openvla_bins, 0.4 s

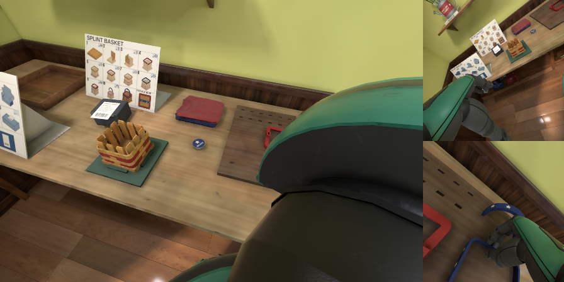R 468 -19 773, -4 68 73, 27 -70 66, 0, tips 15 39 124, 24 54 125, 7 54 125, -10 40 60, -21 40 54. L -564 152 -65, -5 69 73, -9 72 -69, 96, tips 15 12 123, 21 -106 124, 4 -106 125, -13 -107 122, -28 -104 102. Base. Head -44 45. Camera 567, 4 -68 -73

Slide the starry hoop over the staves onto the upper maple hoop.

124 102 99 128 128 128 0 128 128 128 128 128 128 128 128 128 128 129 127 128 129 127 128 128 128 128 128 128 255 128 128 128 128 128 128 128 128 128 128 128 128 128 128 128 128 128 128 128 128
